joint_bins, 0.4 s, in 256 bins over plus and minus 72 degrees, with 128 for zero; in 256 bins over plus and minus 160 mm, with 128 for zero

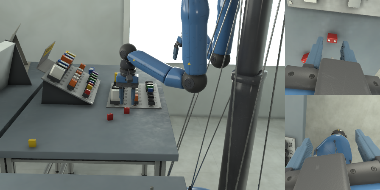R joints 31 -5 130 0 -113 4, 364 -384 143, 17 -10 -98, -57 -82 -2, 94. L joints -1 -14 122 0 -108 -60, 343 212 52, 0 0 -100, -88 -48 0, 40. Torso joints 766. Base. Camera -440 1363 588, 49 -80 -34, -85 -53 4

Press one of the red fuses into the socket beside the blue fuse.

128 128 128 128 128 128 255 129 127 123 128 134 127 108 128 128 128 128
